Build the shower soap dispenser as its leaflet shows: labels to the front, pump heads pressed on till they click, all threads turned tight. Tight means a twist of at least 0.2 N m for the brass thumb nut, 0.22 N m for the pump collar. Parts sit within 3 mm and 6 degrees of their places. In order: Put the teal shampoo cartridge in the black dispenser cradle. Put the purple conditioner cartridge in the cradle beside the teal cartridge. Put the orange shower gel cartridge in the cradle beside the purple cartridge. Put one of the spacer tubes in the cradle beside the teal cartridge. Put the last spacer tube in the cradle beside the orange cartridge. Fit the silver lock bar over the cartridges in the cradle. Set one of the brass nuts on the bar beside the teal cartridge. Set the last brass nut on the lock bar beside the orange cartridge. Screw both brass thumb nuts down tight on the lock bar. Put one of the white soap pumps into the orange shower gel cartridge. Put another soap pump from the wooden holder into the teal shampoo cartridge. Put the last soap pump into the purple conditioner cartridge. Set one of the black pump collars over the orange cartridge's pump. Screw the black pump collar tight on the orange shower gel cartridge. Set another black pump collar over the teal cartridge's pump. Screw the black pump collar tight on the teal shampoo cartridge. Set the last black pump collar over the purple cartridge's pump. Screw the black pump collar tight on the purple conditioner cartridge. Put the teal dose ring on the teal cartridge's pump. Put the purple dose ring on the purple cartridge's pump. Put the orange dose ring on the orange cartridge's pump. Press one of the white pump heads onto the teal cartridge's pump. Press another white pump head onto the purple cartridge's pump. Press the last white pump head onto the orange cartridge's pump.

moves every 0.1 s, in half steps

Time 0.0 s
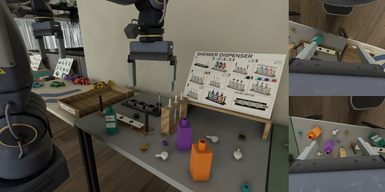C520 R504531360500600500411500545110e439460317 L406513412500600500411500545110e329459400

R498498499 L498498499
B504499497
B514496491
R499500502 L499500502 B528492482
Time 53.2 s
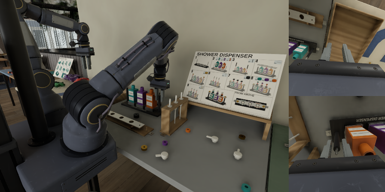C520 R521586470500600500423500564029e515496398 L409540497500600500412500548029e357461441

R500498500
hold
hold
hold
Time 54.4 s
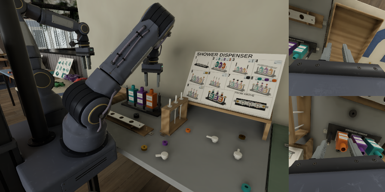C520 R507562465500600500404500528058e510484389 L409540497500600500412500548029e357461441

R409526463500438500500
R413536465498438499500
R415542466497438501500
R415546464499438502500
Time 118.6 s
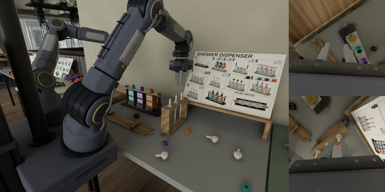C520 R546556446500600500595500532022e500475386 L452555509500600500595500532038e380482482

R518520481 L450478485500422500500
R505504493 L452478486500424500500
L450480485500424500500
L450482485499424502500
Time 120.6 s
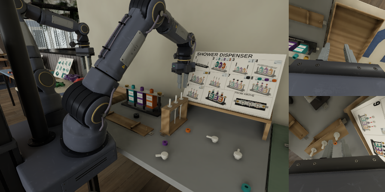C520 R548558445500600500594500535022e502476386 L409540497501600500412500548038e356462441

R498536495
R498568495
R500562496
R499540497
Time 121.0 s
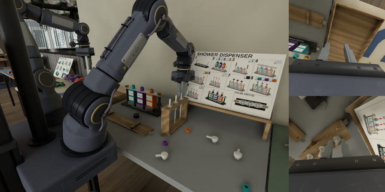C520 R548569444500600500594500535022e504478388 L409540497500600500412500548038e356462442

R499518497
hold
hold
R498498499500500500478
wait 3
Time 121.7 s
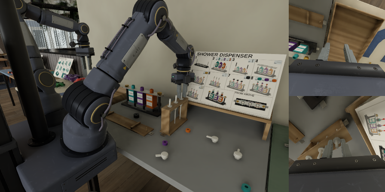C520 R548571444500600500594500535022e504479388 L409540497500600500412500548038e356462441

hold
hold
hold
hold
R499472497
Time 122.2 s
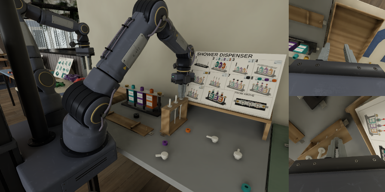C520 R548571444500600500594500535006e504479388 L409540497500600500412500548038e356462441

R499442497
R498416499
R498400499
R499390497
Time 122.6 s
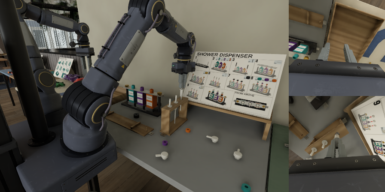C520 R548554444500600500594500535006e501475385 L409540497500600500412500548038e356462441

R498390499
R494392504500498500500
R482394513500494500500
R463412531500490500500
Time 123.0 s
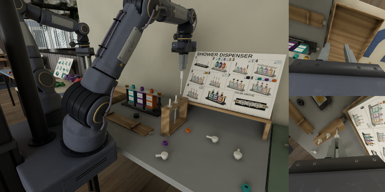C520 R546531446500600501593500537006e497472384 L409540497500600500412500548038e356462442

R442436551498488499500
R426464566498486499500
R419486572500486500500e483508540
R417504571500486500500
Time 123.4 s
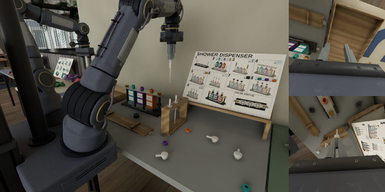C520 R534522457500600500589500545006e493473392 L409540497500600500412500548038e356462442

R417512571502486501500
R419520572502486501500
R425528568500488500500
R442536551500490500500
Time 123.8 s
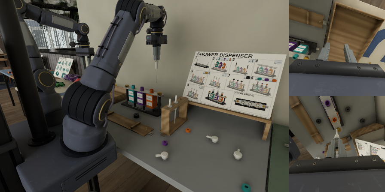C520 R517525473500600500584500554006e488476402 L409540497500600500412500548038e356462442

R459538534502492501500
R482522513502496501500
R493508502
hold
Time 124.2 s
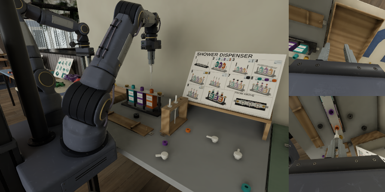C520 R509532480500600500582500558006e486478405 L409540497501600500412500548038e356462441

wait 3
R501498496
R502498494
hold
hold
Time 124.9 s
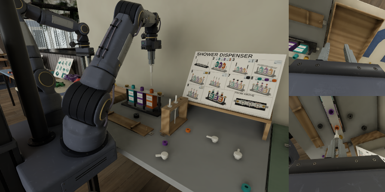C520 R510531479500600500582500558006e486478404 L409540497501600500412500548038e356462442

hold
R501510498
R501520496
R501524496
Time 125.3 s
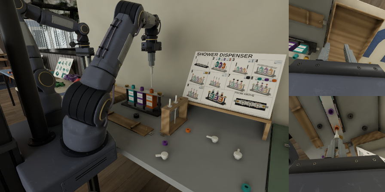C520 R510534479500600500582500558006e486478404 L409540497501600500412500548038e356462442

R501522496
R499522497
R499524497
R499544497
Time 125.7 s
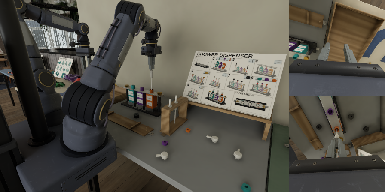C520 R510540479500600500582500558006e487478404 L409540497501600500412500548038e356462442

R501566498
R501580498
R499580497
R499576497
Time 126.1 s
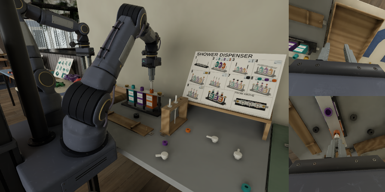C520 R510558479500600500582500558006e488480406 L409540497501600500412500548038e356462442

R500572496
R501554496
R501528498e511512504
R499510497
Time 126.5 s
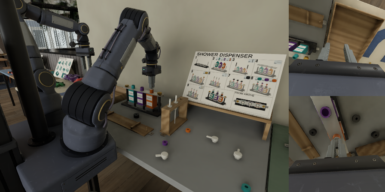C520 R510567479500600500582500558006e490482408 L409540497501600500412500548038e356462441

R499502497
hold
hold
R499500497500500500515
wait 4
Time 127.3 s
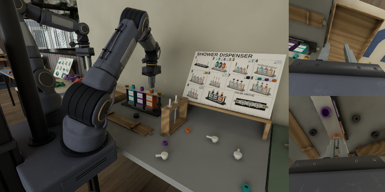C520 R510568479500600500582500558018e490483408 L409540497501600500412500548038e356462441

R501500498
hold
hold
hold
R501464496
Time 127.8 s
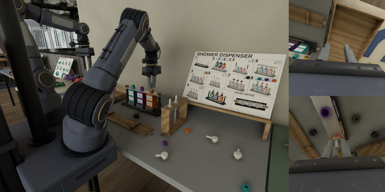C520 R510568479500600500582500558021e490483408 L409540497501600500412500548038e356462441

R504432489
R522430459495494496500
R543446426488488491500
R558466404485486488500
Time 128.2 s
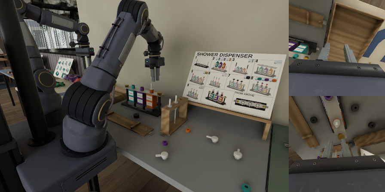C520 R516554469505600495578500562021e490477401 L409540497501600500412500548038e356462441

R560482399483486487500
R562488397483484487500
R562492397484484485500
R562498399484486485500
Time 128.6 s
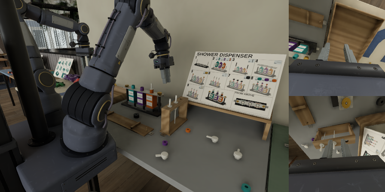C520 R530552447516597485570500571021e490471389 L409540497501600500412500548038e356462442

R558506404484486485500
R546520423488486487500
R533528446491490490500
R517520472494494493500
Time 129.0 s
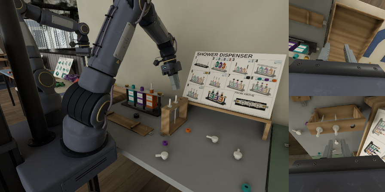C520 R539557432526594478564500577021e491468382 L409540497500600500412500548038e356462442

hold
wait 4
R498500499
hold
hold
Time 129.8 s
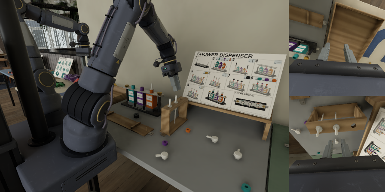C520 R539557432526594478563500577021e491468382 L409540497500600500412500548038e356462442

hold
R499536497
R499568497e519518522
R501562498
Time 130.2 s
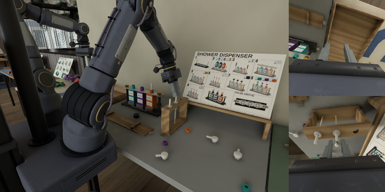C520 R539566432526594478563501577021e493470385 L409540497500600500412500548038e356462442

R501540498
R497518497
hold
hold
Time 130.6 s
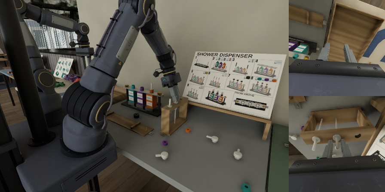C520 R539570432526594478564500577021e494471386 L409540497501600500412500548038e356462441

R500498500500500500478
hold
hold
hold
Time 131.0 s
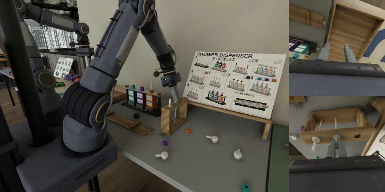C520 R539570432526594478564500577006e494472387 L409540497500600500412500548038e356462442

hold
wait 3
R499474497
R499444497
R498418499
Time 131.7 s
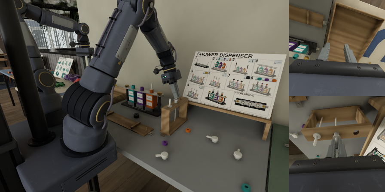C520 R539564432527594478563500577006e493470384 L409540497500600500412500548038e356462442

R499400497
R499392497
R498390499500498500500
R493392508500486500500
